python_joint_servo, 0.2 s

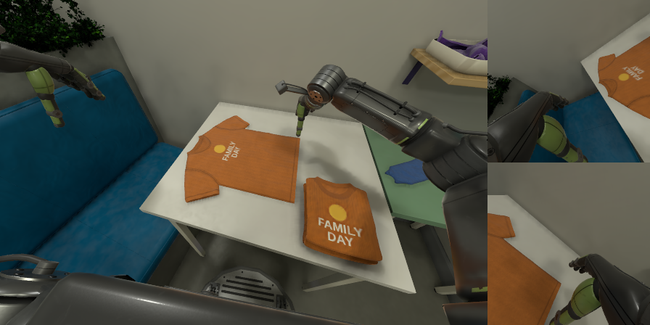R joints 88 27 -79 83 52 -78 60, 630 -113 133, 6 -1 -100, 100 -7 6, 96, tips 15 -12 123, 21 106 124, 4 106 125, -13 107 122, -28 104 102. L joints 10 94 27 107 94 -89 19, 388 446 285, 0 0 -100, -100 0 0, 96, tips 15 12 123, 21 -106 124, 4 -106 125, -13 -107 122, -28 -104 102. Torso joints 302. Base. Head 9 49. Camera 99 13 488, 65 10 -75, 15 -99 0
right.servo_j([1.533, 0.479, -1.377, 1.453, 0.906, -1.369, 1.042])
right.gripper.move(0.096)
right.move_thumb(0.015, -0.012, 0.123)
right.move_index(0.021, 0.106, 0.124)
right.move_middle(0.004, 0.106, 0.125)
right.move_ring(-0.013, 0.107, 0.122)
right.move_little(-0.028, 0.104, 0.102)
left.servo_j([0.170, 1.648, 0.471, 1.866, 1.635, -1.546, 0.330])
left.gripper.move(0.096)
left.move_thumb(0.015, 0.012, 0.123)
left.move_index(0.021, -0.106, 0.124)
left.move_middle(0.004, -0.106, 0.125)
left.move_ring(-0.013, -0.107, 0.122)
left.move_little(-0.028, -0.104, 0.102)
torso.move(0.302)
base.move(0.000, 0.000, 0.000)
head.move(0.149, 0.851)

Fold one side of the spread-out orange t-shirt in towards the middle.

right.servo_j([1.528, 0.474, -1.366, 1.442, 0.944, -1.415, 1.065])
left.servo_j([0.170, 1.647, 0.470, 1.866, 1.634, -1.545, 0.329])
head.move(0.150, 0.851)
